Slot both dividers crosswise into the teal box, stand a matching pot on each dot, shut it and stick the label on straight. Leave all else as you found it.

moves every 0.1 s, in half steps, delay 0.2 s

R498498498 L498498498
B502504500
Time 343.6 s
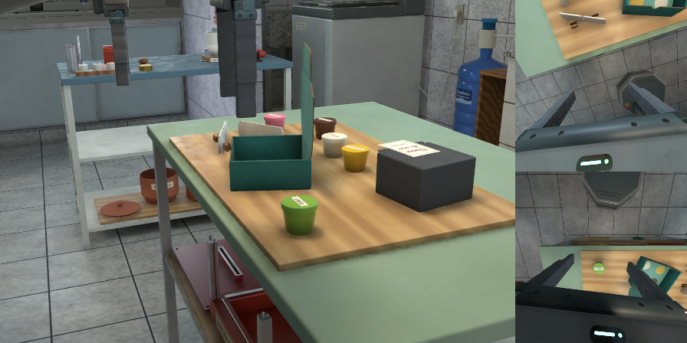C519 R490544445500600500481500598128e474488362 L428551551500600500519500402128e352498588

B506514500
B512529500
B518542500
B522551500
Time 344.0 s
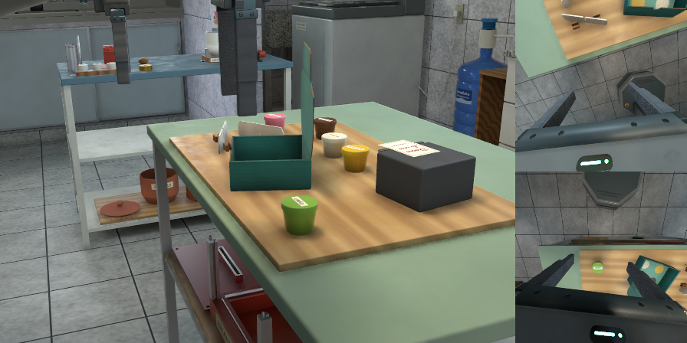C519 R490544447500600501481499598128e474488364 L428551553500600500519500402128e353498590

B524556500
R498498498 B524555500
B522550500
B518540500
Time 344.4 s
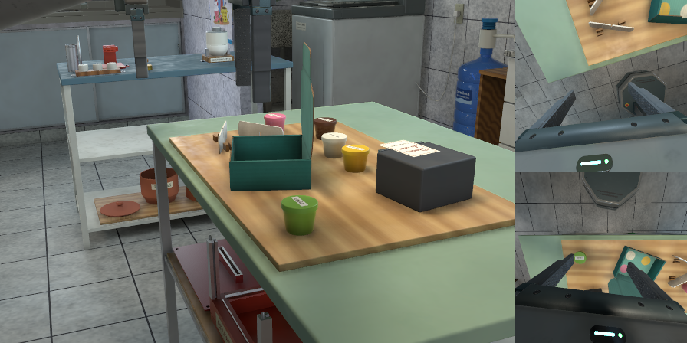C519 R495544471500600500481500598128e479488385 L434552578500600500519500402128e357498611

B512528500
B506514500
hold
hold
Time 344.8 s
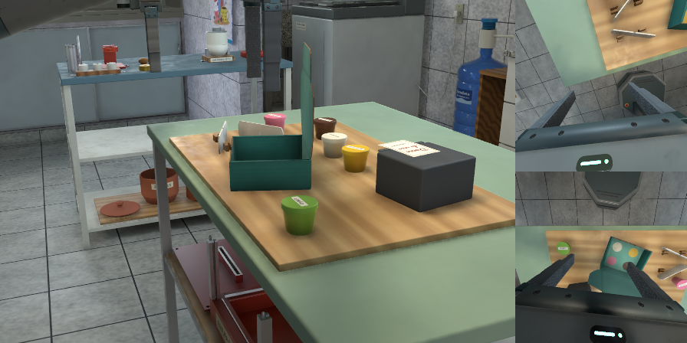C519 R499544488500600500481500598128e483488403 L437552594500600499519499402128e361498629

hold
hold
L500502504
hold
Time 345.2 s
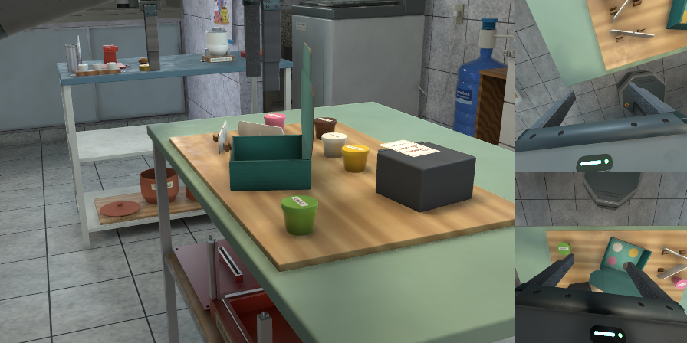C519 R499544486500600500482500598128e483488404 L437551592500600500519500402128e362498630

hold
hold
L509504489500490500460
L525514482500476500460
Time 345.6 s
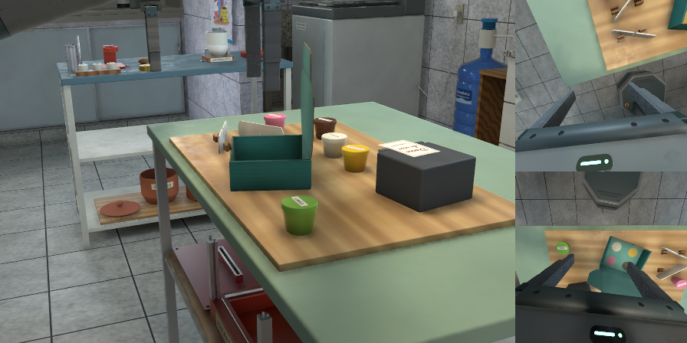C519 R499544487500600500481500598128e483488404 L437551593500600500519500402128e361498630

L552532467500452500460
L579544449500428500460
L598556436500410500460e614454471
L610562429502400498472e630452460
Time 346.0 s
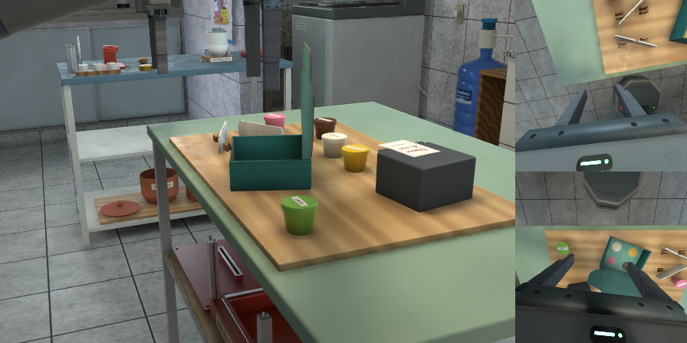C519 R499544487500600500481500598128e483488404 L442555590500600500535500406055e365496630

L612566427502396498500e634458454
L612566427502398498500e637470448
L604564432500404498500e629482446
L595560438500414498500e617494447
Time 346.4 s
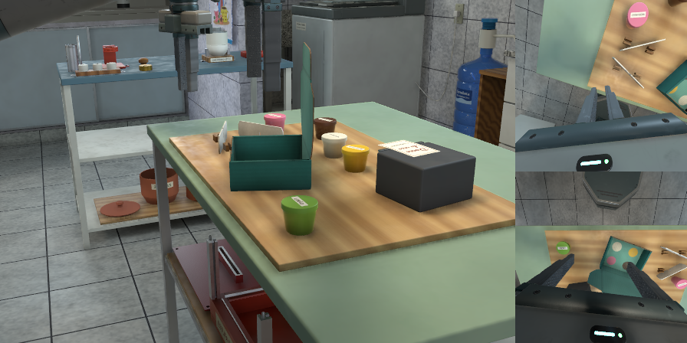C519 R499544487500600500481500598128e483488404 L459565580499600501579501438020e385488624

L577556449500430496500e593502454
L558548461500446496500
L537536474500464496500
L521524485500478498500e529520490
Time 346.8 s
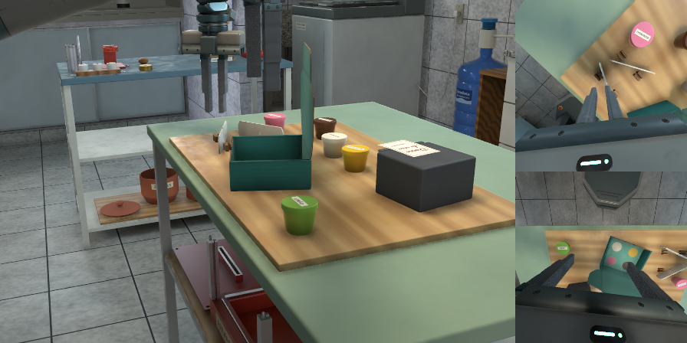C519 R499544487500600500481500598128e483488404 L474575570499600500598501480020e404486616

Le516520497
L504504496
hold
R498498498
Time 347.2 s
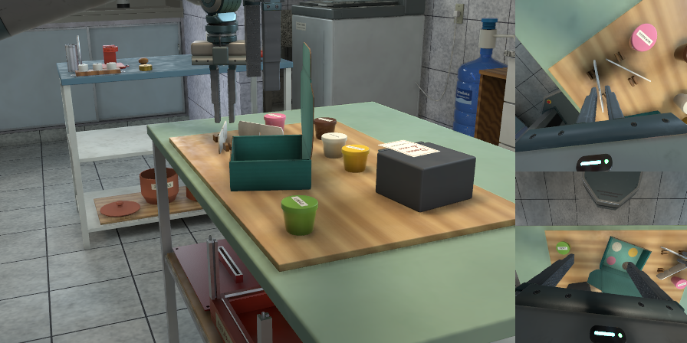C519 R499544487500600500481500598128e483488404 L478579568500600500600500493020e410488613

hold
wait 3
L496494496
hold
hold
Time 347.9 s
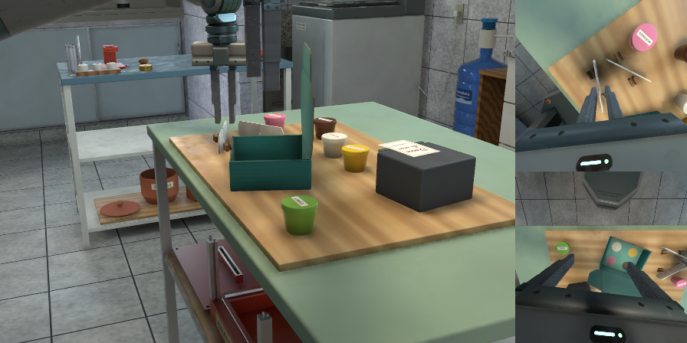C519 R499544487500600500481500598128e483488404 L478580568500600500600500493020e410489613

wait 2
L500506498
L500516498
L500532498
L500540498
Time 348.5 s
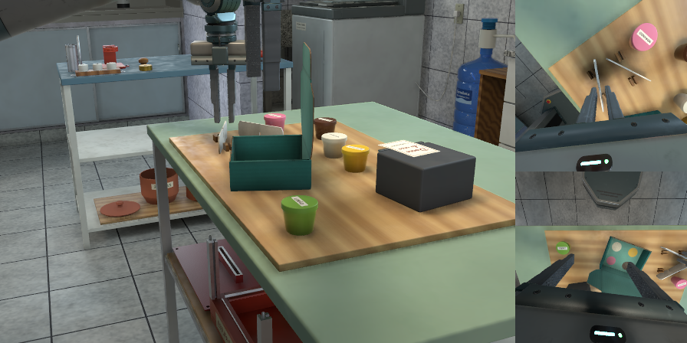C519 R499544487500600500481500598128e483488405 L478579568500600500600500493020e410489613

L498540500
L500530500
L498516498
hold
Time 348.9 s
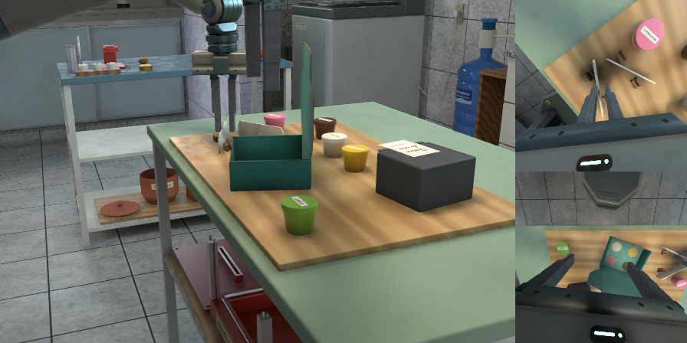C519 R499544487500600500481500598128e483488405 L478585568500600500600500493020e411492613

hold
hold
L498498498500500500480
hold
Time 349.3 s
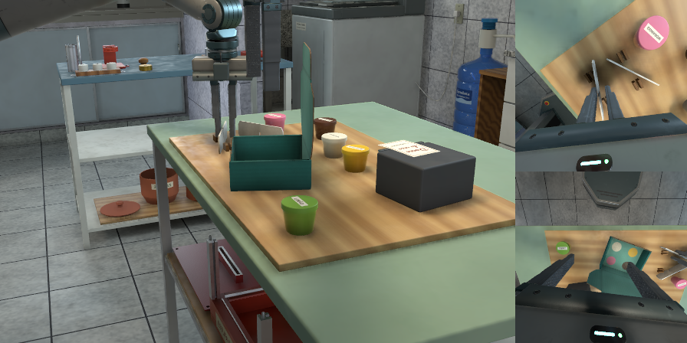C519 R499544487500600500481500598128e483488404 L478587568500600500600500493020e412493613

hold
hold
hold
hold
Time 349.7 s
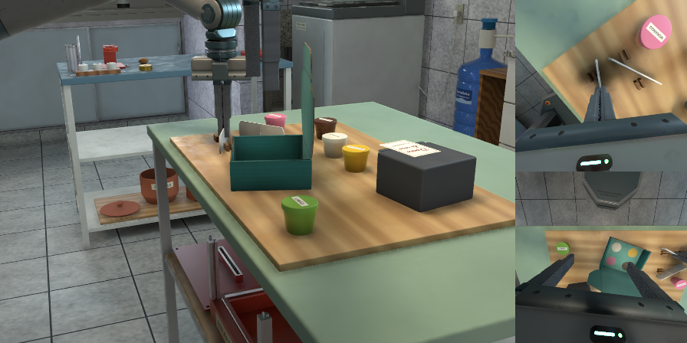C519 R498544487500600500481500598128e483488405 L478587568499600500600501493002e412493613

R501498486500512502460 L500488498
R506496472500526502460 L496472498
R513494445500554506460 L496446494e488474501
R517490423500576508460 L499422488e490462495
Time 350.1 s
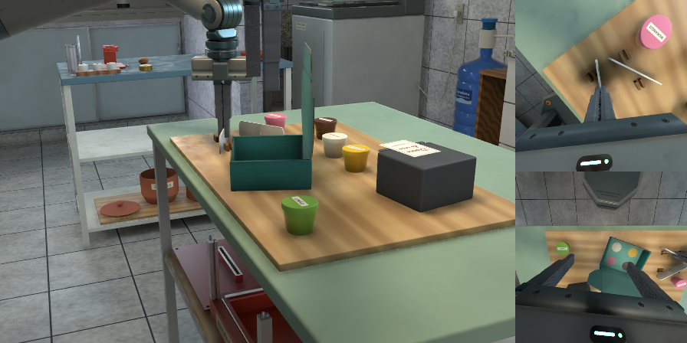C519 R499544487500600500482500598119e483488404 L478587568499600500600501493002e412493613

R520488405503596510460 L508410469500498498500e505456482
R524488396503606512464 L517412449500498500500e524454469
R526488394505610512500 L531424422500496500500e549456451
R530488394507610512500 L542438399e570458434
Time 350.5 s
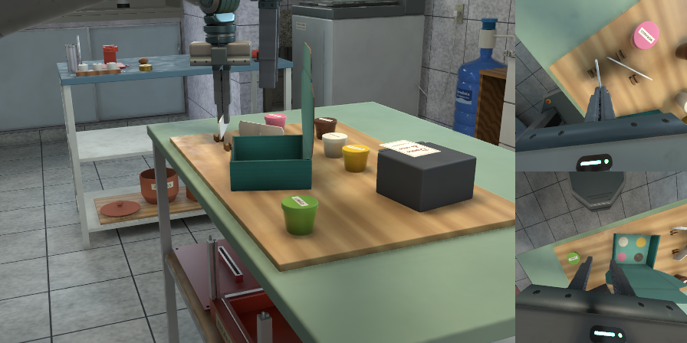C519 R502543477496600501519500598042e482487395 L478578567500600500600500493002e410488613

R530490396509610510500 L553458379500496500500e587466417
R530488396510610507500 L558474364500496500500e598476404
R528490402510604505500 L564490356500494500500e602484394
R527496412508594504500 L564498356e602496390
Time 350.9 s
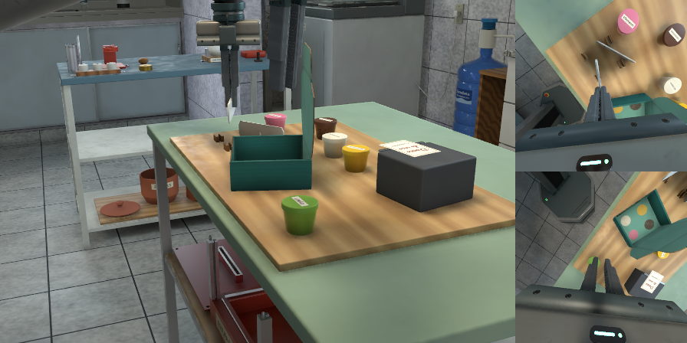C519 R506541460493599508572499569016e478487377 L484567553500600500600500495002e419480604

R522504429508578502500 L562508364500496498500e592504392
R517508445506560502500 L555516379498496498500e580512401
R510510463504540500500 L544524401498496498500
R505510482502522500500 L534526424498496498500
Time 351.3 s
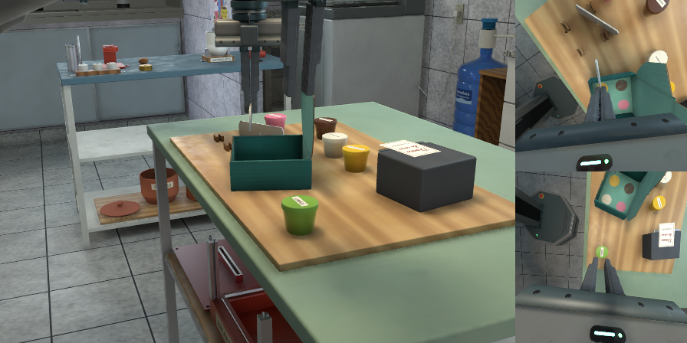C519 R511541446497598517598499521016e472488361 L495566530499600501600501498002e435478586

R500506494500510500500 L523524451
R498502500500504500500 L512518473
hold
hold
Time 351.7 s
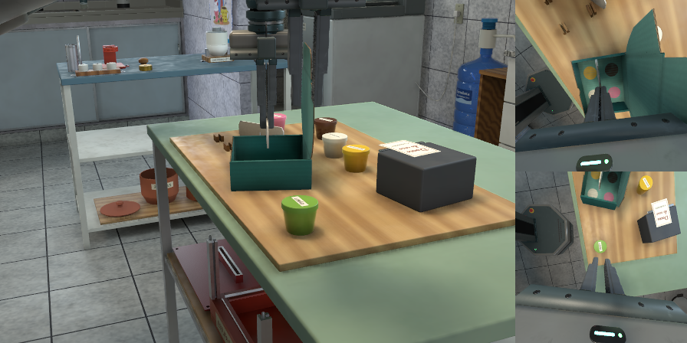C519 R513543441500598519600499503016e469489356 L501570515500600500600500500002e444480575

L498500500
R498498500
hold
L498498500
hold
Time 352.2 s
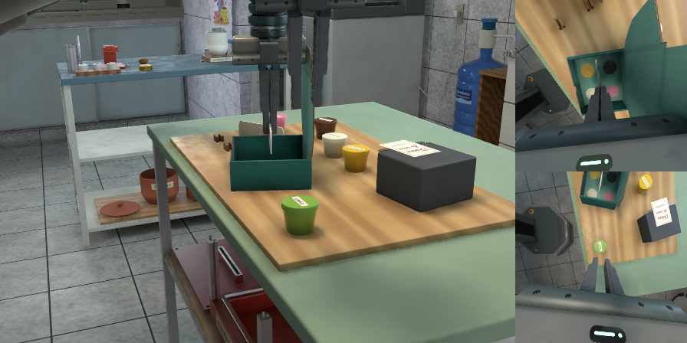C519 R513543441500598520600499503016e469489355 L502572514500600500600500500002e445481573

hold
R494496502 L496498502
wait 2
R496496502
L498498502
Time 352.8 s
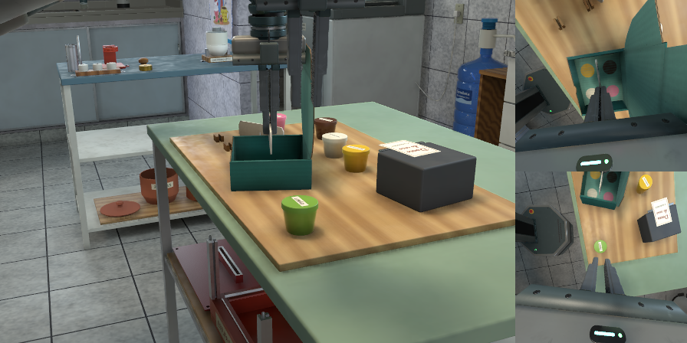C519 R512543441500598520600499503016e469489355 L502572514500600500600500500002e445481573

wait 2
L498504502
L498512502
L496528502
L496542502
L496554502
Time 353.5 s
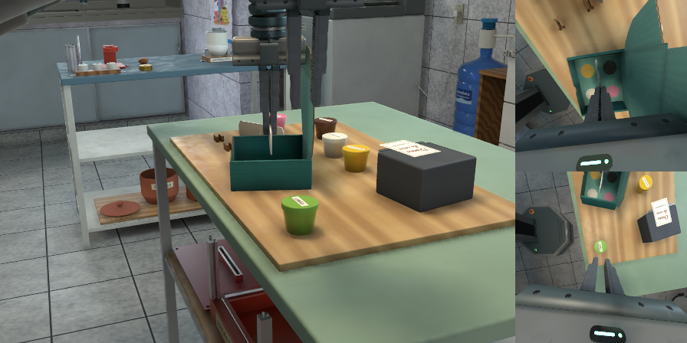C519 R512542441500598520600499503016e469489355 L502572514500600500600500500002e445482574

L498558504e516532493
L498552502
L498544502
L496530500
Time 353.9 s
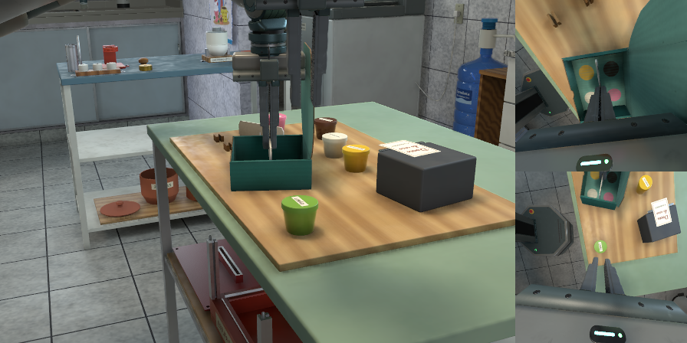C519 R512542441500598520600499503016e469489355 L502580514500600500600500500002e447486574

L496518502500498500500
L498508502
hold
hold
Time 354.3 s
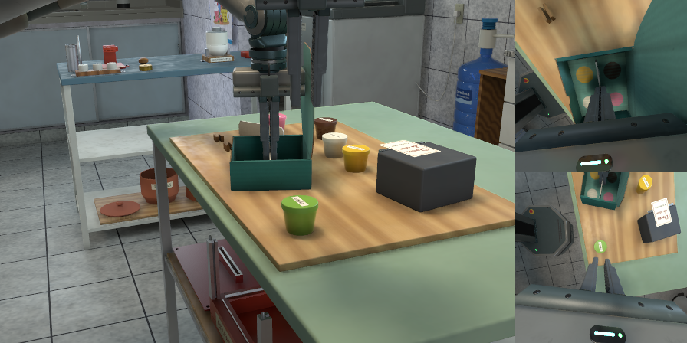C519 R512542441500598520600499503016e469489355 L502586514500600500600500500002e448489573

hold
L498498500500500500514
hold
hold
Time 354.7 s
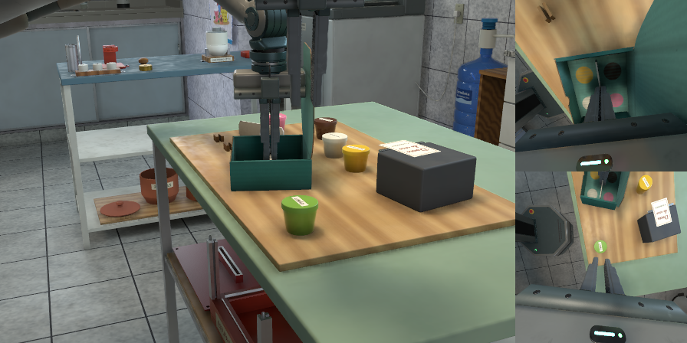C519 R512542441500598520600499503016e469489355 L502587515500600500600500501002e448489573

hold
L496496502
L496488502
L496474502
L498450500
L496430500500504500500
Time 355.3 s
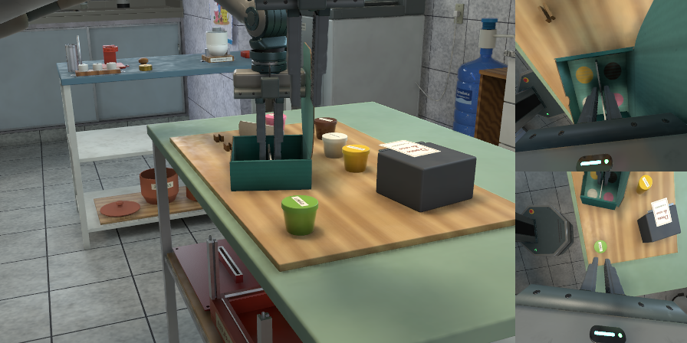C519 R512542441500598520600499503016e469489355 L502587515500600500600500501016e448489573

L484418507500512500500
L469418516500526500500e471458522
L446430531500546500500
L426444544500566500504
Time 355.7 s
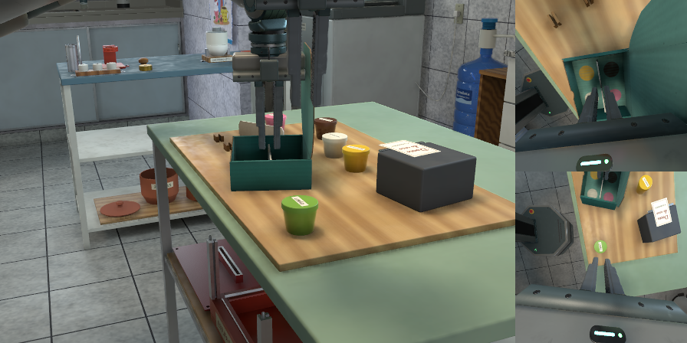C519 R512542441500598520600499503016e469489355 L502577515500600500600500499016e446484574

L420462563500586500500
L424476577500598500500
L443490592500606502500e441524586
L462502600500608502500e445532579
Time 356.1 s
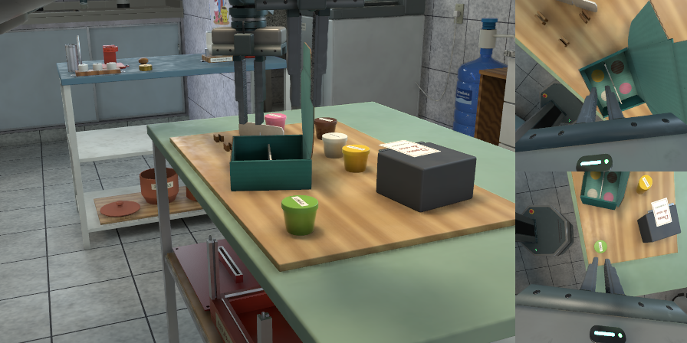C519 R512542441500598520600499503016e469489355 L492568521500600500595500468020e438479584

L486512609500608502500e450540571
L503518616500608502500e456548565
L517522621502608500500e461548554
L521524623502610500500e465550548
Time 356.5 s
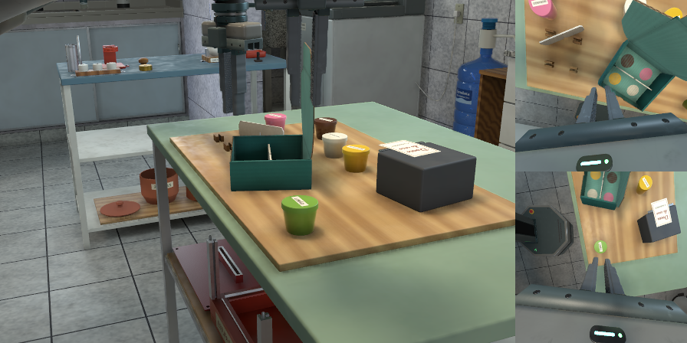C519 R512542441500598520600499503016e469489355 L485567536500600500560500420020e427483598

L525526623502610500500e466546542
L525526623500608500500e474548536
L525526615502600500500e476538529
L524528603502590500500
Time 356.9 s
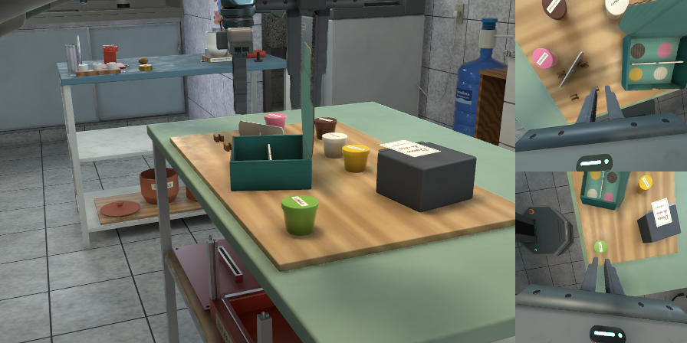C519 R512542441500598519600499503016e469489355 L488571556500600500504500400020e421491607

L519528583502574498500
L516528565502558498500
L510522541500538498500
L505516524500522500500
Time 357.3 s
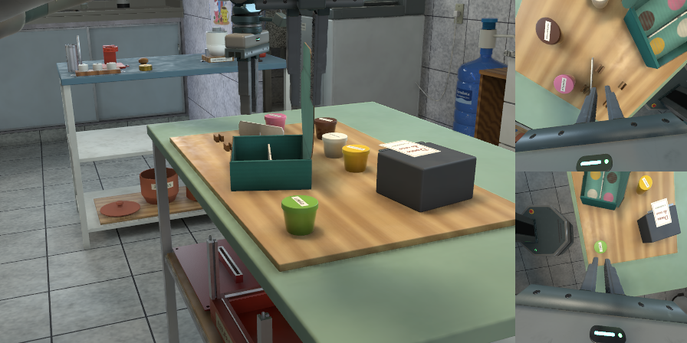C519 R512542441500598519600499503016e469489355 L492576573500600500453500412020e417497611

hold
L500502504
hold
hold
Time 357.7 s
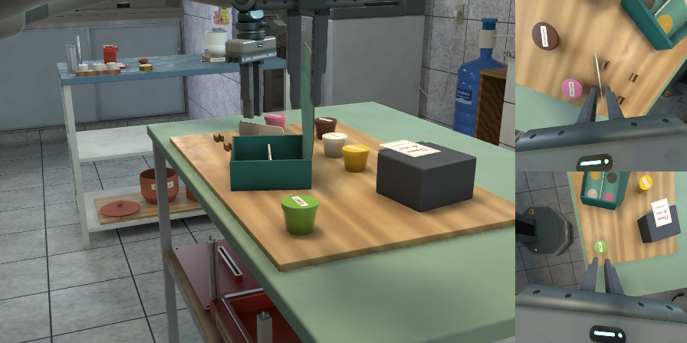C519 R512542441500598519600499503016e469489355 L494579579500600499439499421020e416500612

hold
hold
L498498498
L498500496
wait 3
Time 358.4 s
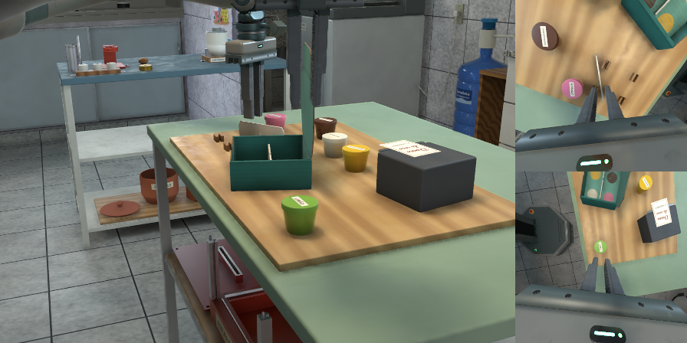C519 R512542441500598519600499503016e469489355 L494579579500600500439500421020e416500612

L498506500
L498514500
L498528500
L498538500
L498538498
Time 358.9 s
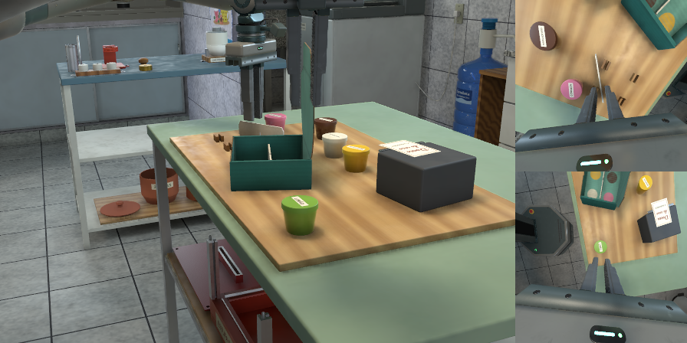C519 R512542441500598519600499503016e469489355 L494581579500600500439500421020e416501612

L498528498
L498516498
L498506498502500498500
hold
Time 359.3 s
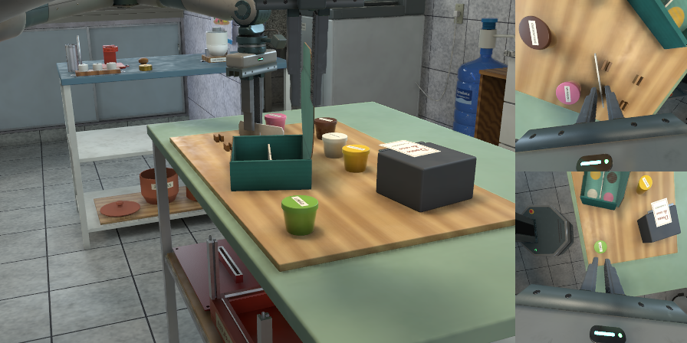C519 R512542441500598519600499503016e469489355 L494587579500600500439500421020e417504613

hold
L498498500500500500500
L498498500500500500480
hold
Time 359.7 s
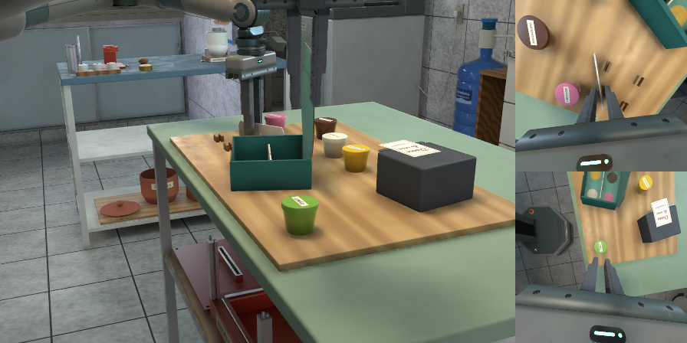C519 R512542441500598519600499503016e469489355 L494588579500600501439501421020e417504613

hold
hold
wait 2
L500488500e508492494
L500474498e506484494
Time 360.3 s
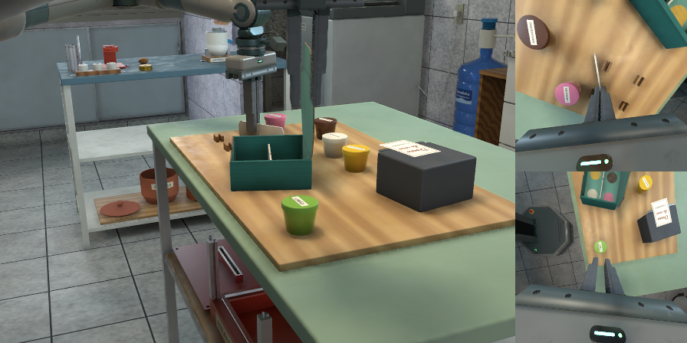C519 R512542441500598519600499503016e469489355 L494588579500600501439501421002e417504613

L500452494
L497434488
L496426470500496500500
L493428446500494500500
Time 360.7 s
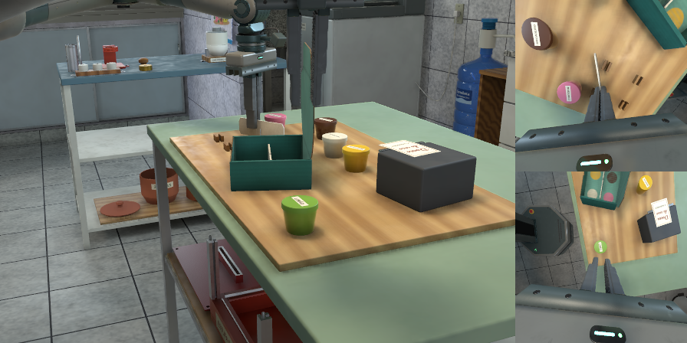C519 R512542441500598519600499503016e469489355 L494585579500600500439501421002e417502612

L491442414500490500500e528464470
L491454388500486502500e542466459
L494466366500482502500e553466449
L495472356498478500500e562468438
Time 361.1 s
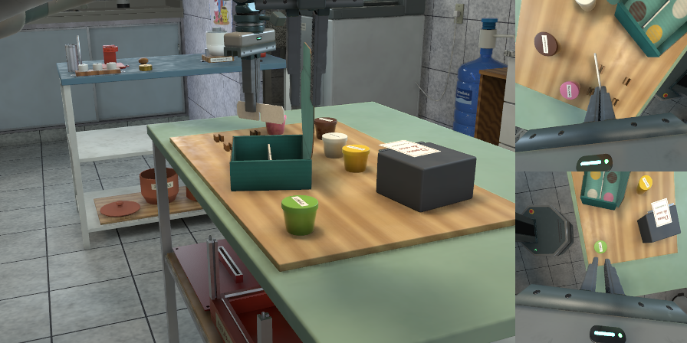C519 R512542441500598519600499503016e469489355 L494574572501600501441501419002e418497611

L499478350498474500500
L501480350498470500500
L503486354498464500500
L506492361498456500500e569480414
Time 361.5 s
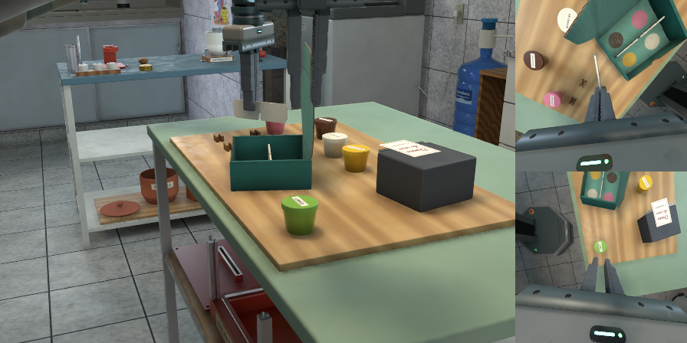C519 R512542441500598519600499503016e469489356 L493569550500600501451501413002e426491602

L509502377500450500500
R498498500 L512508395500448500500
L511516419500452500500
L508522439498458498500
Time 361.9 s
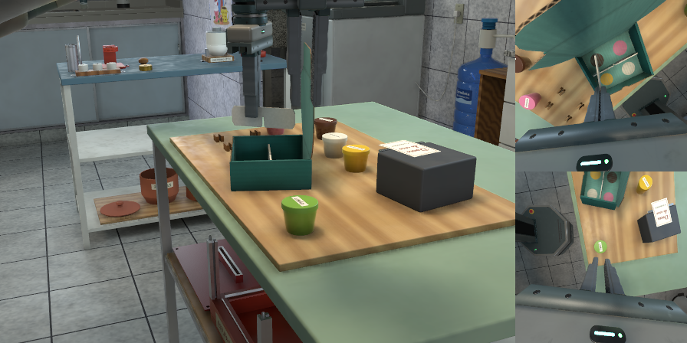C519 R512542441500598519600499503016e469489356 L494567527500600501471500404002e437487588

L506520464498470498500
L503516480498480498500
hold
hold
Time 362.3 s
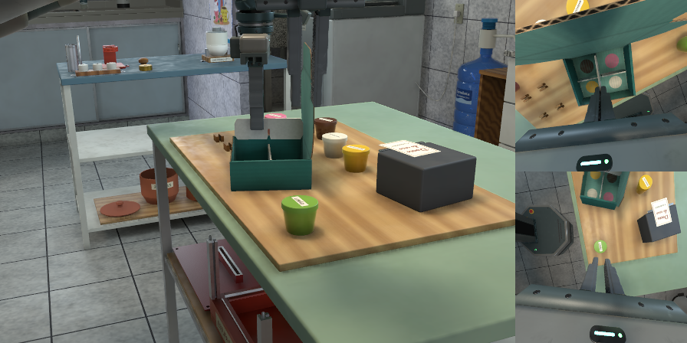C519 R513543441500598519600499503016e469489356 L496571515500600500496500400002e443487580

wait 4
L498498502
hold
hold
L498504502
L498512502
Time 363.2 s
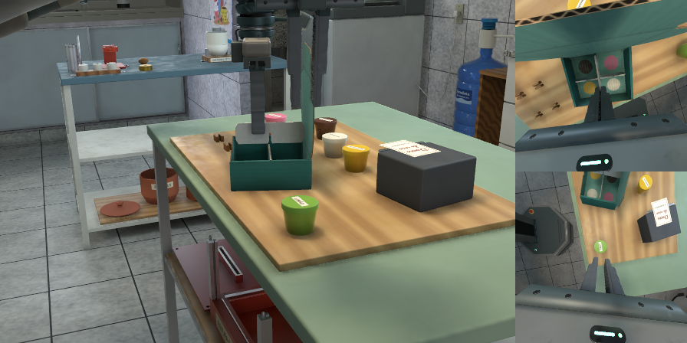C519 R512542441500598520600499503016e469489355 L497572514500600500500500400002e444488579

L498528502
L498540502500498500500e510520495
L498546502
L498544502
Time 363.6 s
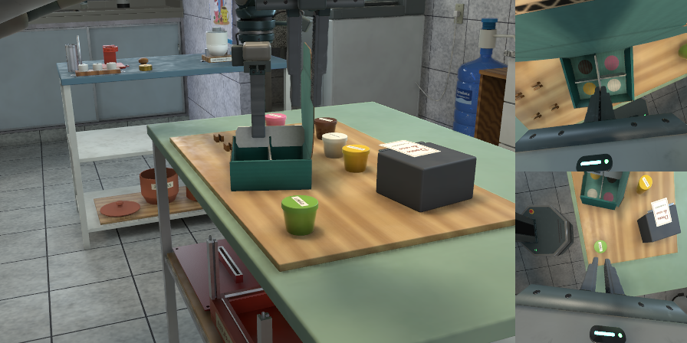C519 R512542441500598520600499503016e469489355 L497574514500600500500500400002e444489579

L496536500
L496532502
L496534502
L496534502
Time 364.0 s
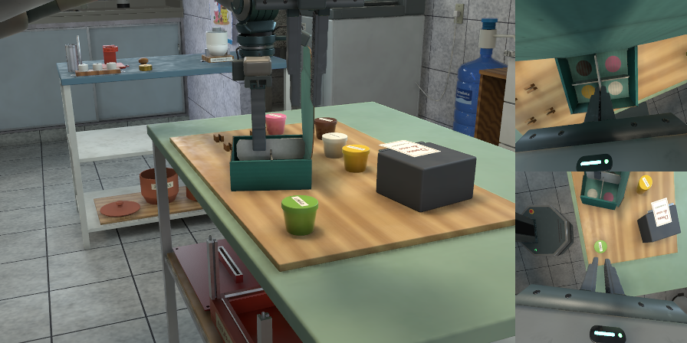C519 R512542441500598520600499503016e469489355 L497580514501600500501500400002e445491579

L496534502
L496532502
L496528502
L496524502
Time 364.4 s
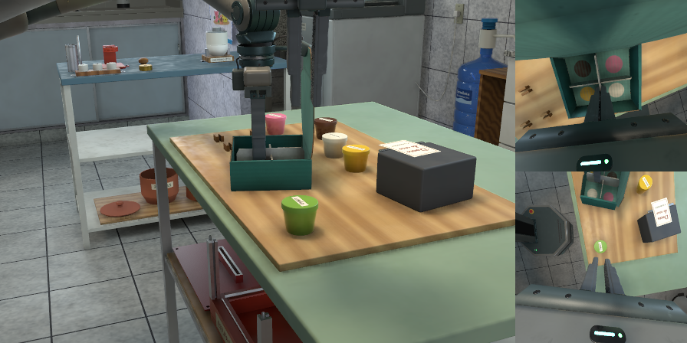C519 R512543441500598520600499503016e469489356 L497584514501600500501500400002e446494579

hold
hold
hold
L496504502
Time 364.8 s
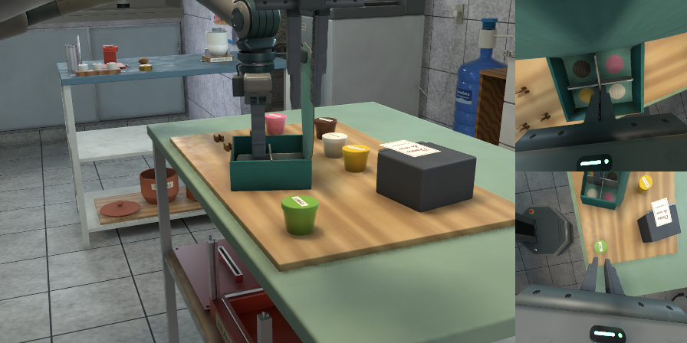C519 R512542441500598520600499503016e469489356 L497587514500600500501500400002e446496579

L496500502500500502514
hold
L498498502
hold
L498492500
L498486500
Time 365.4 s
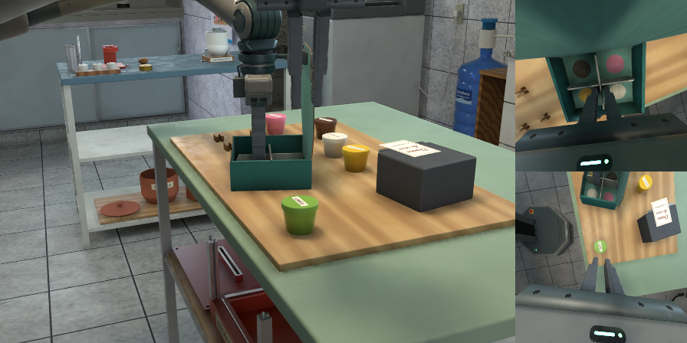C519 R513543441500598519600499503016e469489356 L497588515499600500501500400016e447496579

L498476500
L498454500e494470496
L498434504e490462499
L499422514500498498500
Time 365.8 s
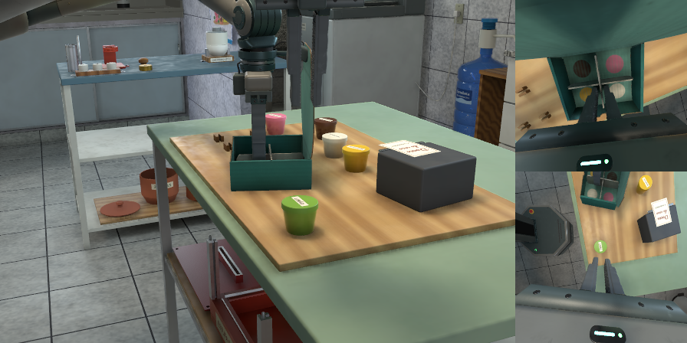C519 R512542441500598520600499503016e469489355 L497586514499600500501500400016e446495579

L502424532500494498500
L506442562500488498500
L511462591500482496540
L515484619502476496540e454502563
